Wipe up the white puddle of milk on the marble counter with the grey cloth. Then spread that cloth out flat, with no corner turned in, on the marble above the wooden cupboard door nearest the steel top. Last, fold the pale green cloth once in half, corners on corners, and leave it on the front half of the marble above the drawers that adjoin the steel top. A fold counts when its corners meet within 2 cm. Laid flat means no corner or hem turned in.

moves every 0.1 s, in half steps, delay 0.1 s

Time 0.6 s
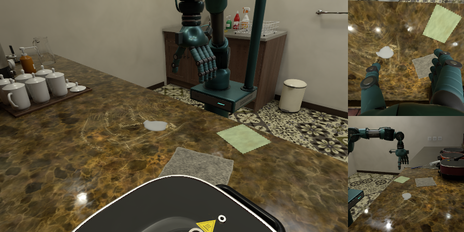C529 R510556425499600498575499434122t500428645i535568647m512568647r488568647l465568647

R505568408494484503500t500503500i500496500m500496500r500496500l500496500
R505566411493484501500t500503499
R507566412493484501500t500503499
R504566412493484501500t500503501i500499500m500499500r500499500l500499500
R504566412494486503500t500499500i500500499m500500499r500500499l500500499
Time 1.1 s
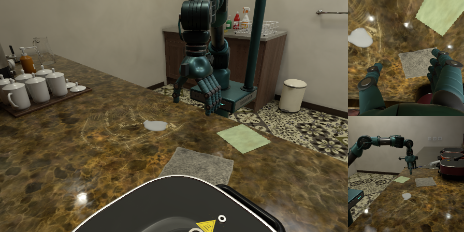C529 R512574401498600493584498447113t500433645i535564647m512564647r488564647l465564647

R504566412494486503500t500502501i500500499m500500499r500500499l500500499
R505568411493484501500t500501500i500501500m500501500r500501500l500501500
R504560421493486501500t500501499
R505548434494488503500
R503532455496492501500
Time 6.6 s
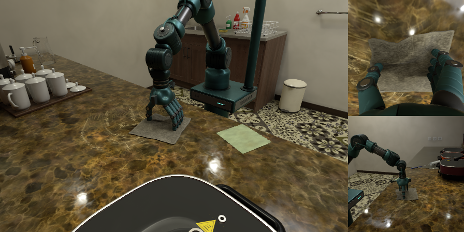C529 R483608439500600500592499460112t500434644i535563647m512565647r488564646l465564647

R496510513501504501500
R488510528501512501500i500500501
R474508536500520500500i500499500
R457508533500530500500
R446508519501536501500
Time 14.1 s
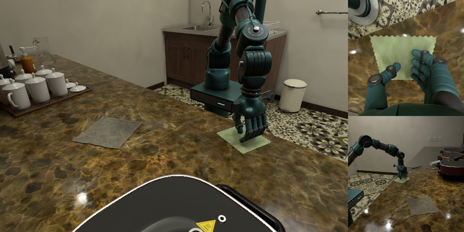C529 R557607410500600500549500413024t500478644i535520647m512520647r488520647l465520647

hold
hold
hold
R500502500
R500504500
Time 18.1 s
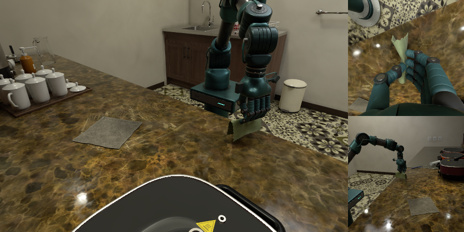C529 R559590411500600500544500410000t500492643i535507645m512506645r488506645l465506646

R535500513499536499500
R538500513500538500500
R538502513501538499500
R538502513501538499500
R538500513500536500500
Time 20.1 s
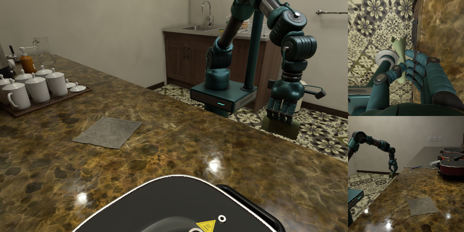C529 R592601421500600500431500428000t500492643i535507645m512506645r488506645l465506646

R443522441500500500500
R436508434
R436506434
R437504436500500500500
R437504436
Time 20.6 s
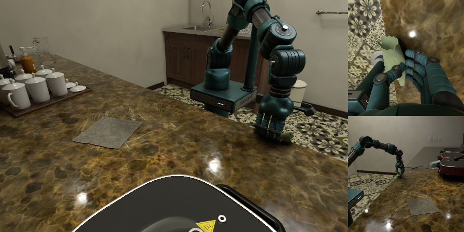C529 R577606405500600500431500428000t500492643i535507645m512506645r488506645l465506646

R436504434
R437504436
R444504443
R454504453
R473502473
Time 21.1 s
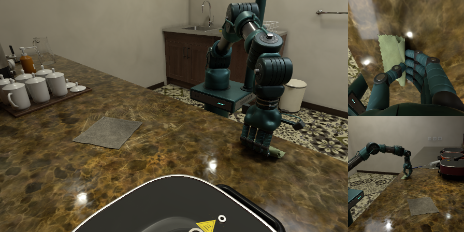C529 R561607388500600500431500428000t500492643i535507645m512506645r488506645l465506646

R490502490
R501500499
hold
hold
R500500500
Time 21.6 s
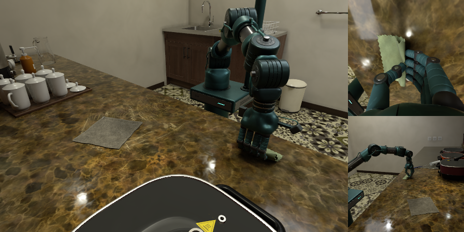C529 R559607386500600500431500428000t500492643i535507645m512506645r488506645l465506646

Rt500486501i500507500m500508501r500508500l500506499
hold
Rt500486501i500507500m500508501r500508501l500507500
Ri500509501m500509501r500510502l500509501
Ri500509501m500509501r500510501l500510501
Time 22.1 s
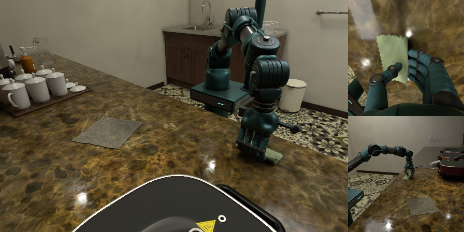C529 R559607386500600500431500428016t500480644i535513645m512514646r488514645l465513645

Ri500509501m500509501r500509501l500510501
Ri500510501m500509501r500509501l500510501
Ri500509500m500509500r500508500l500509500
Rm500506500l500507500
Rl500504500
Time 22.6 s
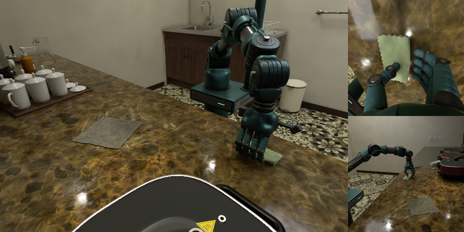C529 R559607386500600500431500428033t500477644i535527647m512527647r488527647l465527646

hold
hold
R499478499t500494500i500498500m500498500r500498500l500498500
R497452497t500491500i500501500m500501500r500501500l500501500
R499424499t500488500i500505500m500505500r500505500l500505500
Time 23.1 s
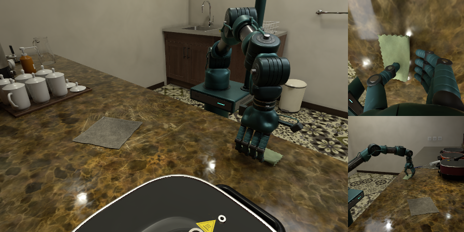C529 R559604386500600500431500428036t500475645i535529646m512528647r488529646l465529646

R500412500t500487500i500509500m500509500r500509500l500509500
R501402501t500487500i500511500m500511500r500511500l500511500
R501406501t500486500i500511500m500512500r500511500l500511500
R501422501i500508500r500508500l500508500
R501442501
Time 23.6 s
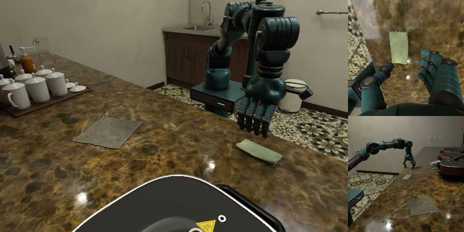C529 R559580386500600500431500428064t500459645i535541646m512541647r488541646l465541647

R501470501
R500490500
hold
hold
hold
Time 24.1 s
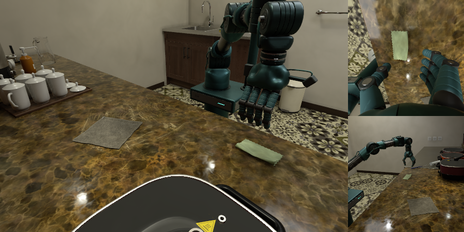C529 R559574386500600500431500428072t500454645i535544646m512544647r488544646l465544646

hold
hold
hold
hold
hold
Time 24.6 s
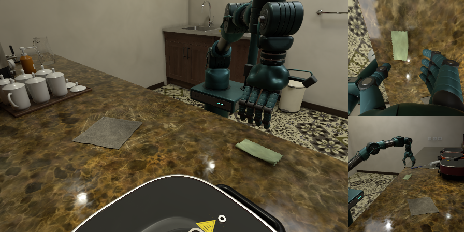C529 R559574386500600500431500428072t500454645i535544646m512544647r488544646l465544646

hold
hold
hold
hold
hold
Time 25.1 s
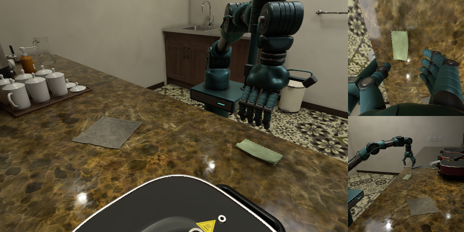C529 R559574386500600500431500428072t500454645i535544646m512544647r488544646l465544646

hold
hold
hold
hold
hold
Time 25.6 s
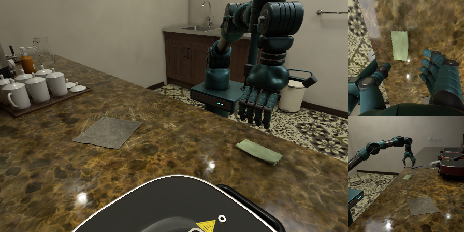C529 R559574386500600500431500428072t500454645i535544646m512544647r488544646l465544646

done
